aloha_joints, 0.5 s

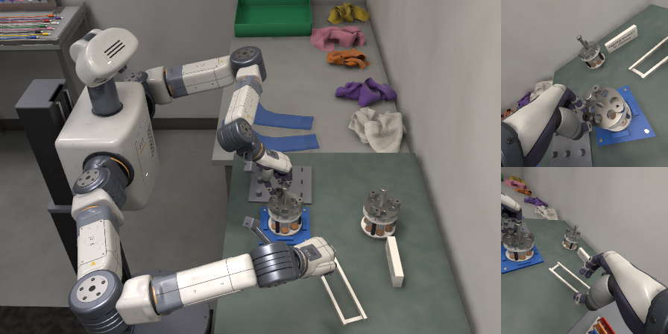R joints 107 76 -96 87 125 -62 -23, 559 -375 183, 0 31 -95, 82 54 18, 38, tips 14 20 125, 24 73 125, 6 73 125, -10 40 66, -22 39 60. L joints 101 8 -92 106 65 -99 107, 491 -58 113, 0 0 -100, -98 -21 0, 7, tips 15 -31 124, 16 -61 125, 7 -45 71, -10 -41 64, -22 -40 58. Torso joints 617. Camera 495 -1081 1069, -6 76 -65, 100 4 -4
[1.757, 0.144, -1.598, 1.842, 1.131, -1.731, 1.869, 0.07, 0.015, -0.031, 0.124, 0.016, -0.061, 0.125, 0.007, -0.045, 0.071, -0.010, -0.041, 0.064, -0.022, -0.040, 0.058, 1.870, 1.318, -1.681, 1.526, 2.186, -1.077, -0.403, 0.40, 0.014, 0.020, 0.125, 0.024, 0.073, 0.125, 0.006, 0.073, 0.125, -0.010, 0.040, 0.066, -0.022, 0.039, 0.060, 0.617]

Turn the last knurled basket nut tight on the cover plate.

[1.757, 0.144, -1.598, 1.842, 1.131, -1.731, 1.868, 0.00, 0.009, -0.044, 0.123, 0.022, -0.051, 0.123, 0.007, -0.045, 0.071, -0.010, -0.041, 0.064, -0.021, -0.040, 0.058, 1.870, 1.317, -1.681, 1.525, 2.186, -1.077, -0.403, 0.40, 0.014, 0.020, 0.124, 0.024, 0.073, 0.125, 0.006, 0.074, 0.125, -0.010, 0.040, 0.066, -0.021, 0.039, 0.059, 0.617]
